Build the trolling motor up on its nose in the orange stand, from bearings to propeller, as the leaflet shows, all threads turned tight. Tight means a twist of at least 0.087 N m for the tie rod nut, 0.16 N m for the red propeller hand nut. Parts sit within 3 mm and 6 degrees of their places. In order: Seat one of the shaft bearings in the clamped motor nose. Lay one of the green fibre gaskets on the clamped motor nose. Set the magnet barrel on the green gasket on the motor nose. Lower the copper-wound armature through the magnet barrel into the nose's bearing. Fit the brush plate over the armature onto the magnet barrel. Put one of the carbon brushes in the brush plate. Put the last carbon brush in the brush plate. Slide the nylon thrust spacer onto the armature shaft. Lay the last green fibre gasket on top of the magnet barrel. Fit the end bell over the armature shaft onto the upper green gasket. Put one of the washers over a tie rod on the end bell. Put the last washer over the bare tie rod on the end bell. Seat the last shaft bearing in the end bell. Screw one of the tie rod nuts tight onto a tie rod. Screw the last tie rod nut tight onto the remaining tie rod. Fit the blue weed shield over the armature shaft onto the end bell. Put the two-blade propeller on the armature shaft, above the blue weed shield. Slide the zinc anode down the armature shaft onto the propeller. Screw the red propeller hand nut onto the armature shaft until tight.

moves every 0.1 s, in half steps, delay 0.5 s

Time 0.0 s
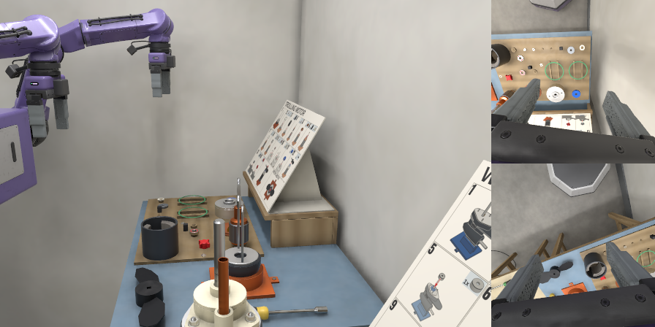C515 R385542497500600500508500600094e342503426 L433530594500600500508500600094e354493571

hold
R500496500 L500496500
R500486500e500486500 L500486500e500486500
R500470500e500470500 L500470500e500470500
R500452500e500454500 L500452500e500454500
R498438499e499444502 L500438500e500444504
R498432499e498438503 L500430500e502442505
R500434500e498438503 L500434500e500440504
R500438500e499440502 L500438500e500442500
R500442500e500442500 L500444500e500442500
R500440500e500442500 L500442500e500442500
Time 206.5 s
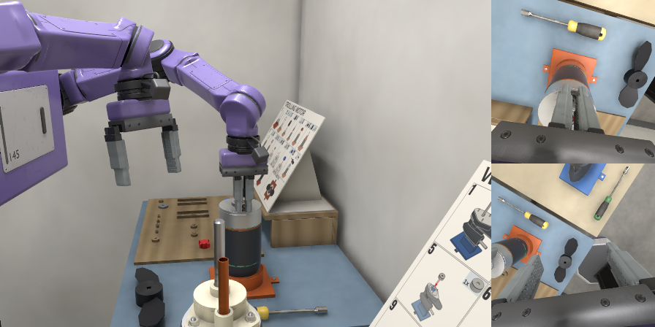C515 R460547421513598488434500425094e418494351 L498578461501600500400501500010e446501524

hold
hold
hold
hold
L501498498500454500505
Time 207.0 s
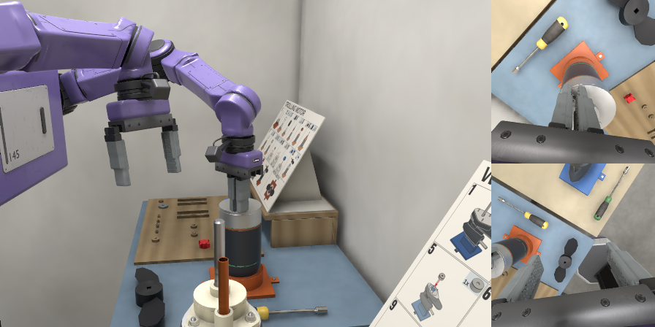C515 R460547421513598488434500425094e418494351 L497578462501600500432500573010e446501526

L505498496499410502500e501496487
L507498495499374502500
L512500495500360500500
L513500498500356500500
L513500501500352500500
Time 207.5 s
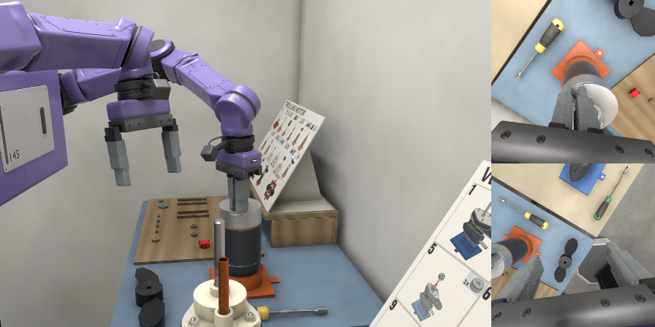C515 R460547421513598488434500425094e418494351 L496578462501600500434501575010e446501526

L512500502500352500500
L511500504500352500500
L509500508500354500500
L508500509499360497500
L507500508499398497500
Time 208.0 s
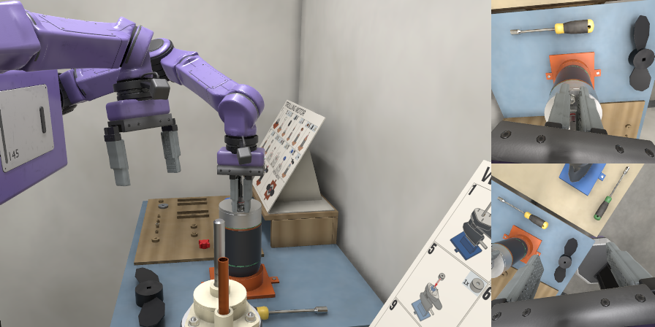C515 R459547421513598488434500425094e418494351 L498577461500600500400500502015e446501524

L504500505501448498493
L498500499500520500500
L495500493500580500500
L493500492500620500500
L491500492500638500500
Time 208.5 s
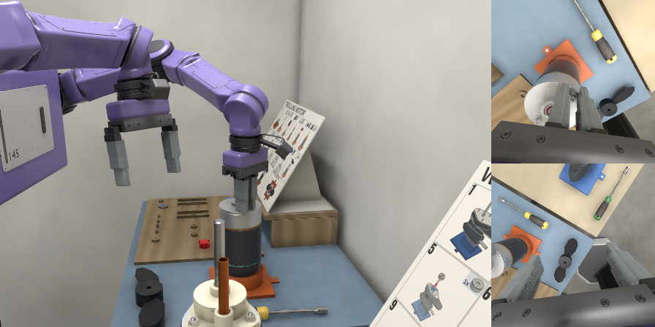C515 R459547421513598488434500425094e418494351 L500577462500600500448500414015e446501523

L488500493500644500500
L487500495500646500500
L485500498502648501500e498494503
L486500501502648501500e497492505
L486498504502648501500e498494508
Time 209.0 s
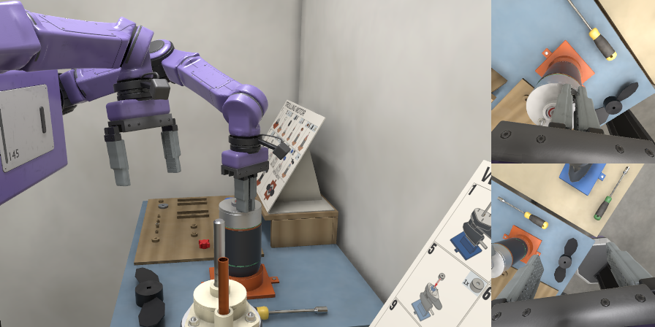C515 R459547421513598488434500425094e418494351 L500577462501600500423500436010e446502523

L488498505501640503500e498498512
L491498504499602502500e500498509
L495498502499552502505
L498498499500480500500
L505500496500420500500
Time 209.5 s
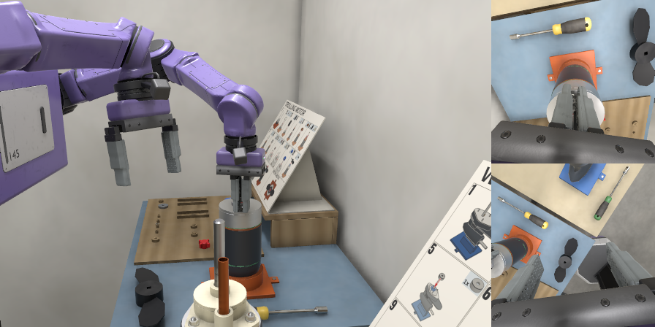C515 R459547421513598488434500425094e418494351 L497578461501600500408501539009e446501524

L510500494500380500500
L512500495500362500500
L513500498500356500500
L512500500500352500500
L511500504498352499500
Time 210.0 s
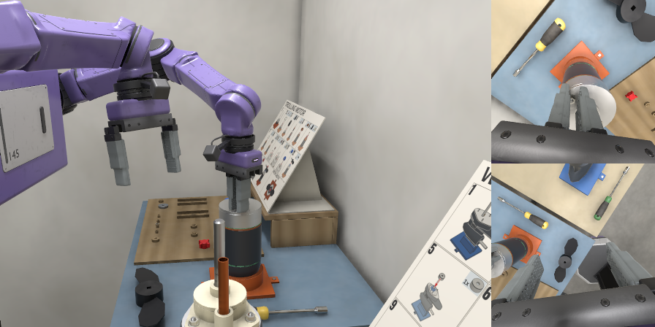C515 R459547421513598488434500425094e418494351 L496577462500600500427500568014e446501525

L510500506498352499500
L511500509498354499500e498496499
L508500509500360500500
L506500506500398500500
L503498504500446500493
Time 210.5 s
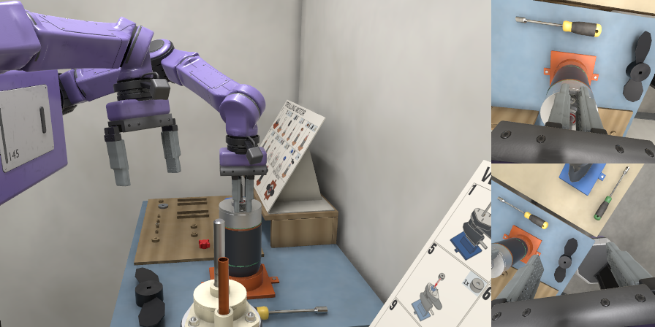C515 R459547421513598488434500425094e418494351 L499577461500600500404500472014e446502523

L499498497500520500500
L496500495500580500500
L493500492500620500500
L491500492500638500500
L488500493500644500500
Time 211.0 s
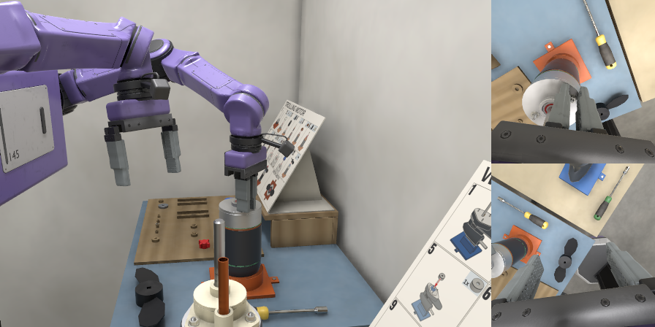C515 R459547421513598488434500425094e418494351 L500577462500600500452500412014e446501523

L487500495500648500500
L485500498500648500500
L486500501500648500500
L486500504500646500500
L488498505502640501500
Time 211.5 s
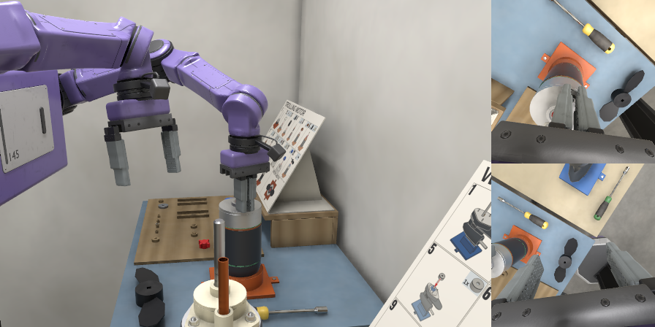C515 R459547421513598488434500425094e418494351 L499577461500600500408500461010e446502523

L491498504502602501500
L494498503502552501505
L498498499499480502500
L505498496499420502500e499496490
L510500494499380502500
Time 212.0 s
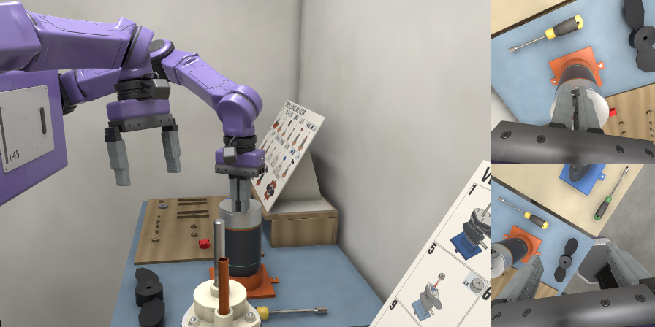C515 R459547421513598488434500425094e418494351 L497578461501600500412501548010e446501525

L512502495500362500500
L513500498500356500500
L512500500500354500500
L512500502498352499500
L511500504501352498500
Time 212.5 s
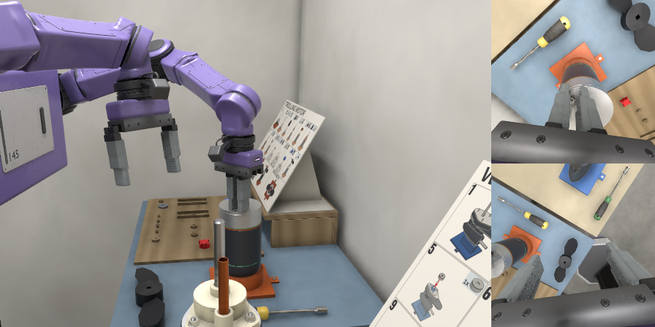C515 R459547421513598488434500425094e418494351 L497577461500600500417500556015e446501525

L511500509501352498500
L508500509500360500500
L505500507498398499500
L504500505498440499500
hold
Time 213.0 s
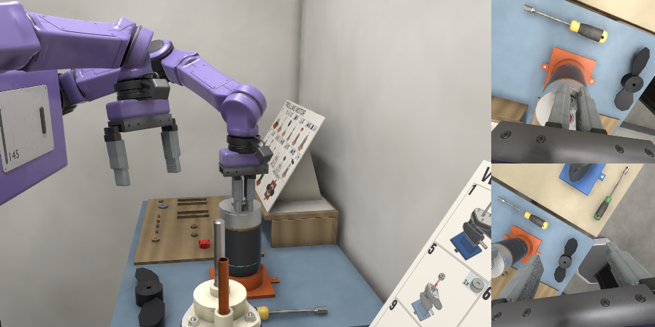C515 R459547421513598488434500425094e418494351 L499577461500600500407500463015e446502523

hold
hold
hold
L497498498502544501493
L494498494502588501500
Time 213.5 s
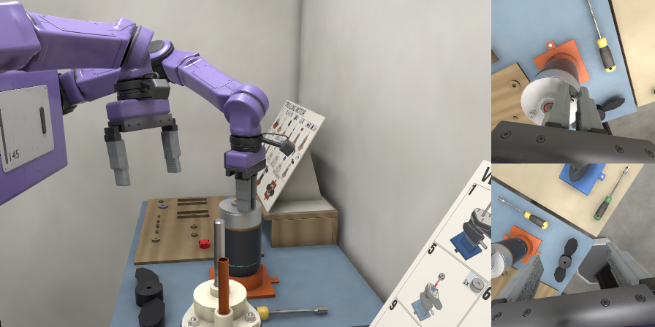C515 R459547421513598488434500425094e418494351 L501577462500600500457500410015e446502523

L491500492500626500500
L489500491500642500500e498494499
L488500493500646500500
L487500495500648500500
L485500498500646500500
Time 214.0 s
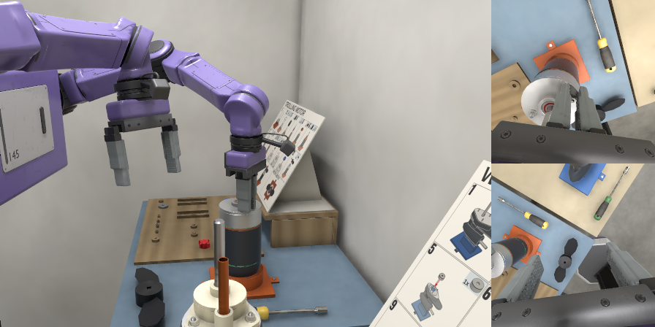C515 R459547421513598488434500425094e418494351 L500577462500600500443500418010e446502523

L486498501500646500500
L486498504502646501500
L488498505502640501500
L491498504502604501500
L494498503499554502505
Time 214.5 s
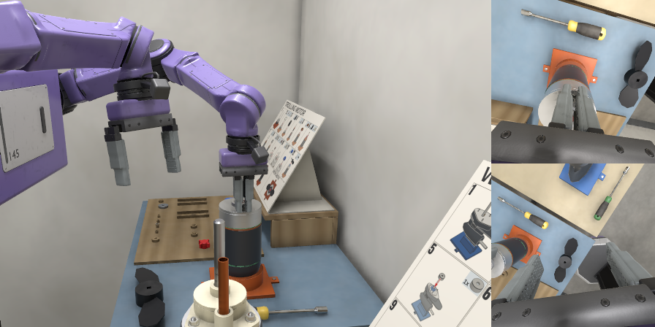C515 R459547421513598488434500425094e418494351 L498578461501600500400501500009e446501524

L498498499499480502500
L503498495499420502500
L508500493500378500500
L512500495500360500500
L513502498500354500500e499498486
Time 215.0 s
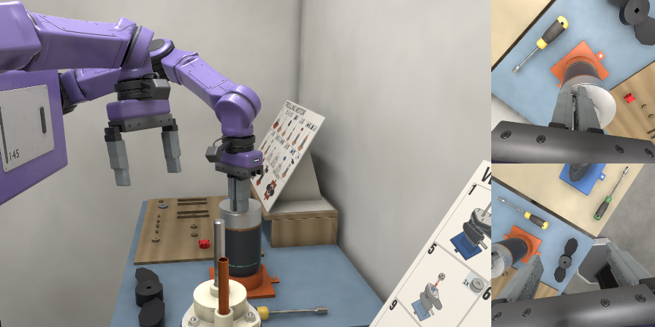C515 R459547421513598488434500425094e418494351 L497578462501600500430500571009e446501525

L513500501500354500500
L512500502498354499500
L511500504498354499500
L511500509500352500500
L508500509500360500500
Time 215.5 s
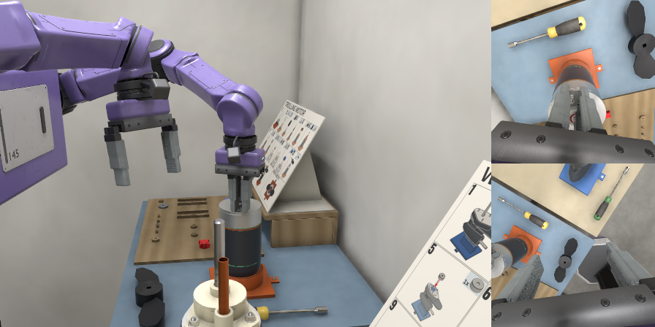C515 R459547421513598488434500425094e418494351 L498577461500600500401500511014e446502524

L505500507500396500500
L503498504500448500493
L498498499500522500500
L494498494500584500500
L492500491500628500500
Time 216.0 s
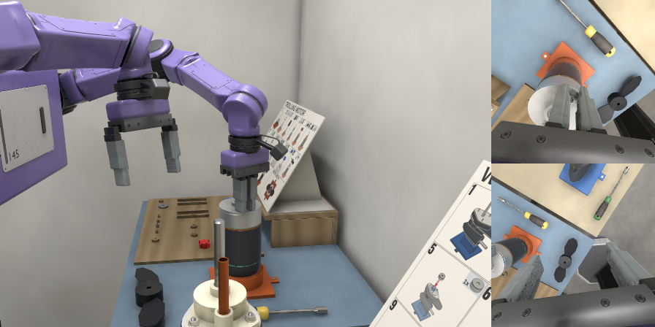C515 R459547421513598488434500425094e418494351 L500577462500600500436500423014e446501523

L489498491500646500500
L488498493500652500500
L486498497500646500500
L489498499500608500500
L494498499500564500500
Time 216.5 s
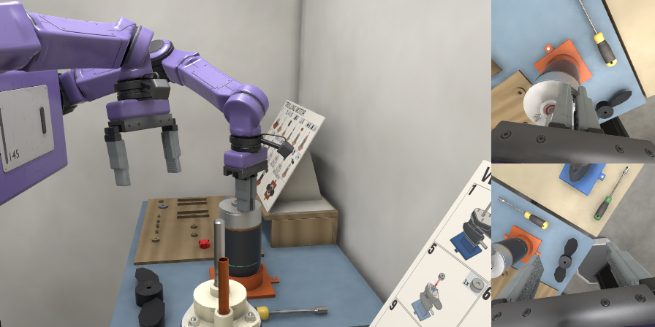C515 R460547421513598488434500425094e418494351 L500578462500600500428500430009e446502523

hold
hold
L498498499
hold
L498498499500494500505
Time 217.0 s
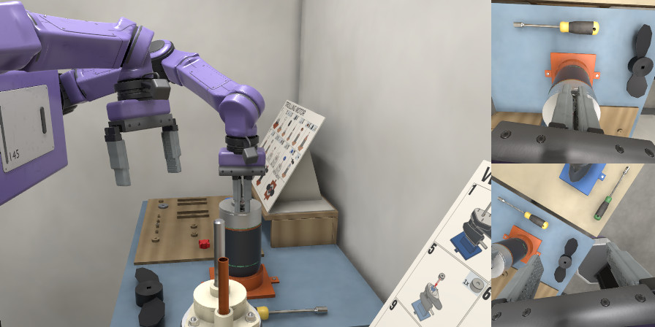C515 R460547421513598488434500425094e418494351 L498578461500600500400500505009e446502524

L502498501500462500500
L505500503500424500500e497496496
L509502505500392500500
L509502505500378500500
L508500507500372500500
L506500506498378499500
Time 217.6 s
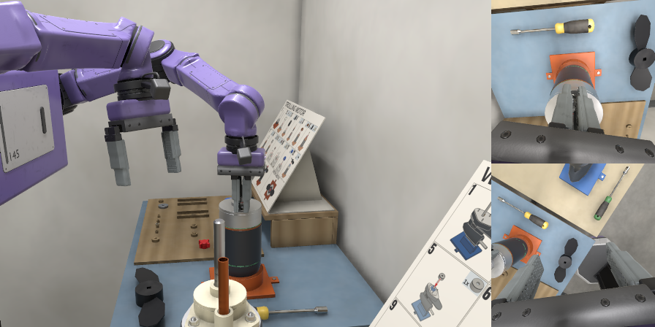C515 R460547421513598488434500425094e418494351 L498577461500600500401500512015e446502524

L504500505498410499500
L503500504500448500485
L502500501500478500500
hold
hold
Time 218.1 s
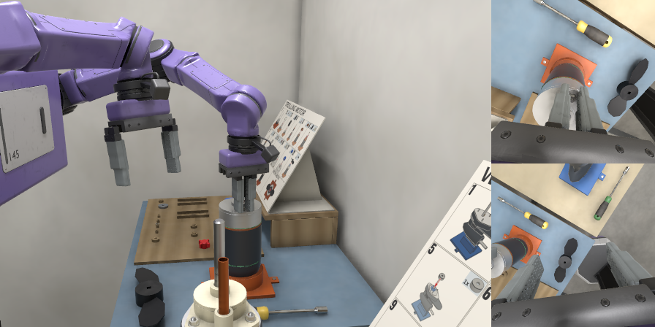C515 R459547421513598488434500425094e418494351 L499578462500600500413500450014e446501523

hold
hold
L497500498500546500500
L494500494500594500500
L491500495500634500500
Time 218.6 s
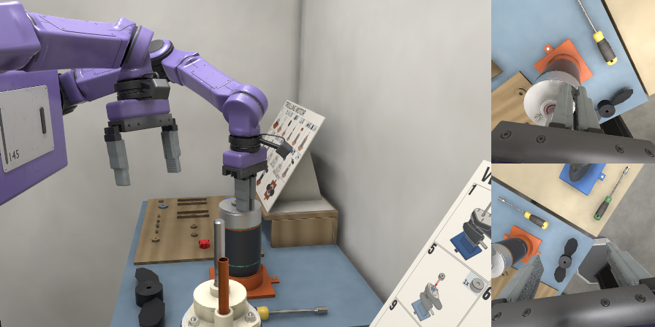C515 R459547421513598488434500425094e418494351 L500578462500600500440500420009e446501523

L490500494500648500500
L488500498500652500500
L488500498500646500500
L491500500500610500500
hold
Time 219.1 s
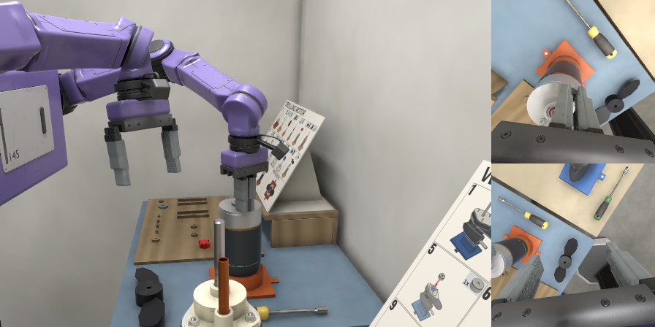C515 R459547421513598488434500425094e418494351 L500578462500600500421500439009e446502523

hold
hold
hold
hold
L497500501502524501500
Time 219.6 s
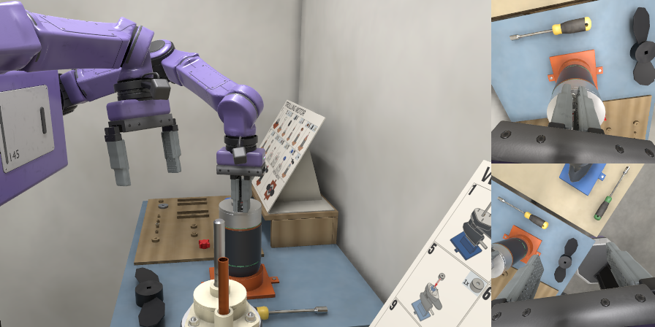C515 R459547421513598488434500425094e418494351 L498578461501600500404501529010e446502525

L495498502502544501500
L495498502500544500500
L496498503500530500500
L497498501
hold
hold
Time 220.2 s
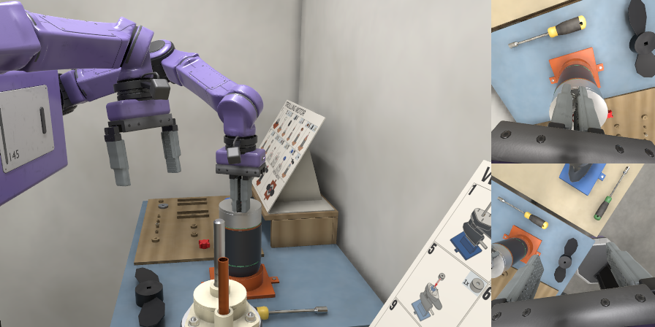C515 R459547421513598488434500425094e418494351 L498578461501600500406501534010e446502525

hold
L497498501500500500510
L497500501500500500505
L500496500
L500484500
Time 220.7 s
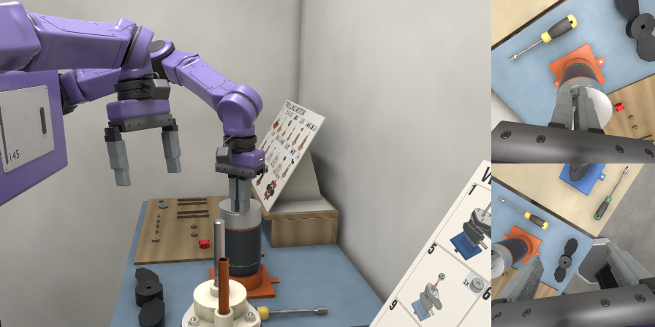C515 R460547421513598488434500425094e418494351 L497578462500600500414500552010e446502525

L500462500500496500500e492476498
L500426500500488500500e485458498
L498396503500478500500
L486384517500468500500
L471394539500462500507
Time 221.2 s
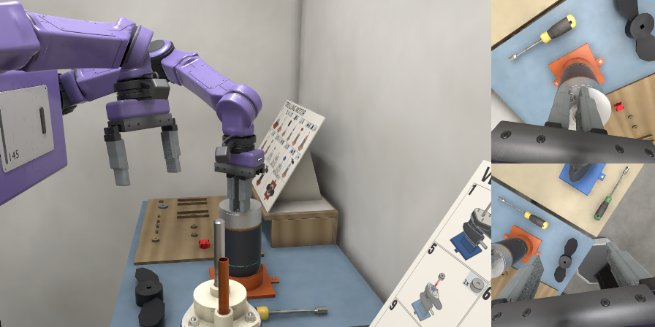C515 R459547421513598488434500425094e418494351 L497577462500600500414500552015e446501525

L448438567500460500500
L432486592500460500500
L419524611499462502500
L413540618499464502500
L412546620501464503500
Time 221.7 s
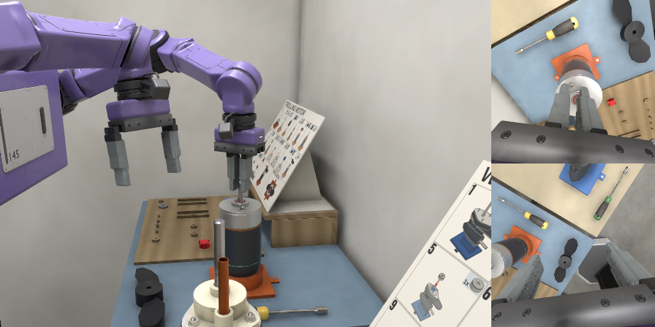C515 R459547421513598488434500425094e418494351 L496561463501600500409501541015e442492528

L411548617501464503500
L411548617501464503500
L410548619501464503500
L410548619500464500500
L411550617502464501500
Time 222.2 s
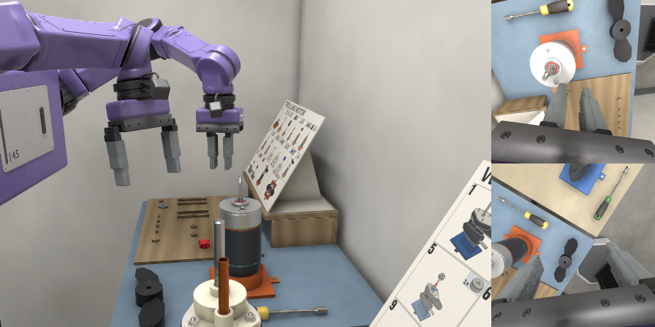C515 R459547421513598488434500425094e418494351 L483560481501600500401501516022e434488551

L411558613502464501500
L416570609501464503500
L422586598501464503500
L428600590499464502500
L434610584500464500500
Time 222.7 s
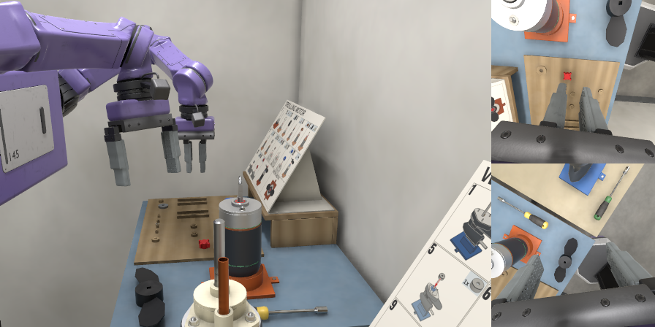C515 R459547421513598488434500425094e418494351 L466569505501600500400501492022e418493574

L435614583502464501500
L436616581502466501500
L436616577502466501500
L437616575500466500500
L437612575502466501500
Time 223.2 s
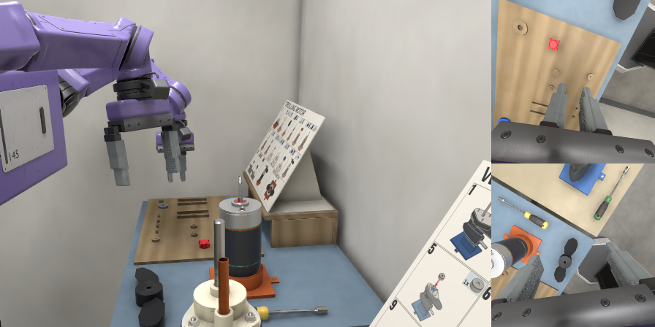C515 R459547421513598488434500425094e418494351 L451584525501600499405500468022e399509590

L447592566502472501500
L460568551503478502500
L475542532
L487524518
hold
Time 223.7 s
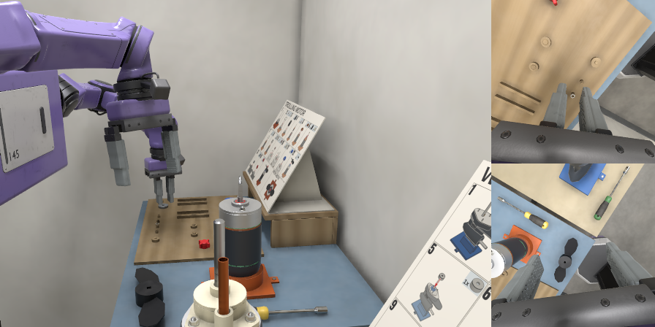C515 R459547421513598488434500425094e418494351 L440606540501600499415500447022e373539594

hold
hold
hold
L498512499
L497524501501500498500
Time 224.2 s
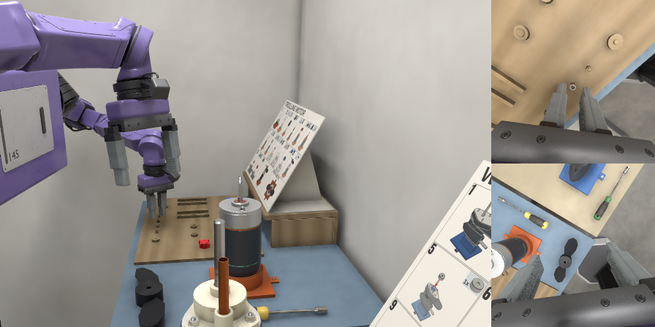C515 R459547421513598488434500425094e418494351 L434617548500600500422500437022e364544591

L496534500501502498500
L496536500
L498526499
L500516500
hold
L500502500500500500492
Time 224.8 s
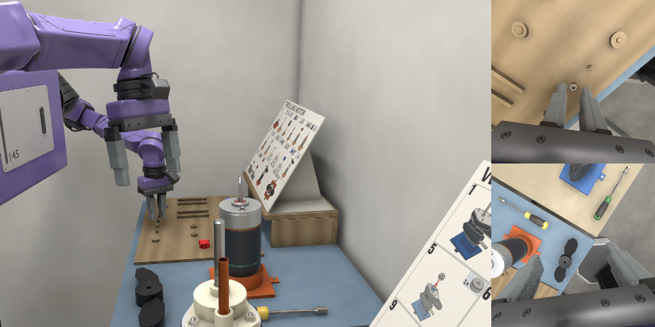C515 R459547421513598488434500425094e418494351 L433619548500600500422500437022e364544591

hold
L500500500500500500492
L500500500500500500494
L500500500500500500496
hold
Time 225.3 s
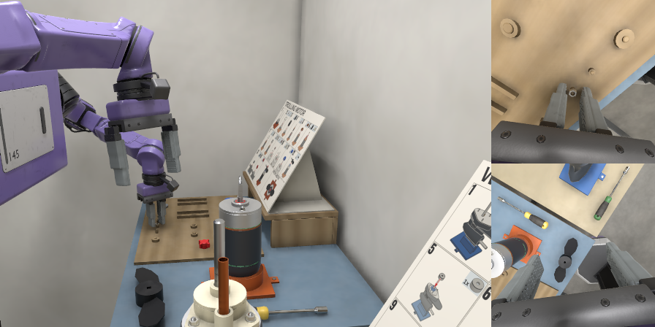C515 R459547421513598488434500425094e418494351 L433623548501600500422501438022e364545591

L498500499500500500496
hold
hold
L500488500
L500478500
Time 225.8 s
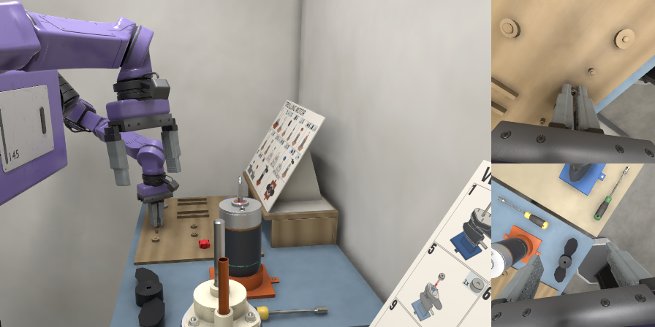C515 R459547421513598488434500425094e418494351 L433624548501600500422501438009e364545591

L500468500
L500468500
L500476500
hold
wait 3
Le507488504
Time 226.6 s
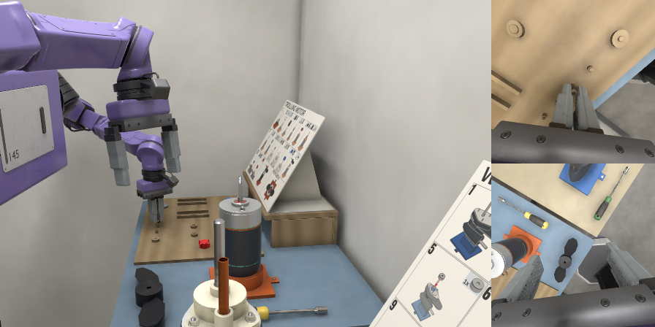C515 R459547421513598488434500425094e418494351 L433619548501600500422501438009e363544591

Le516468512
Le527450517
Le530442519
Le532446516
Le530452512
Le527460509
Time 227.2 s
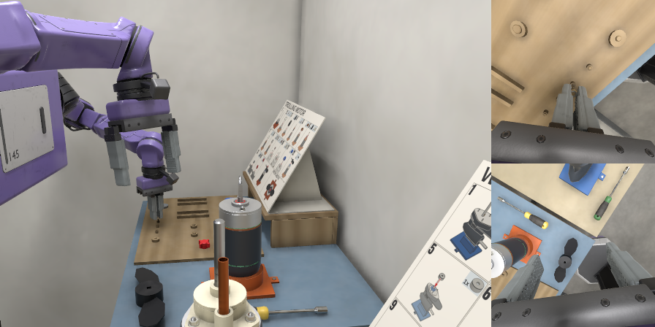C515 R459547421513598488434500425094e418494351 L433618548501600500422501438009e363544591

Le523462508
Le521464507
hold
hold
hold
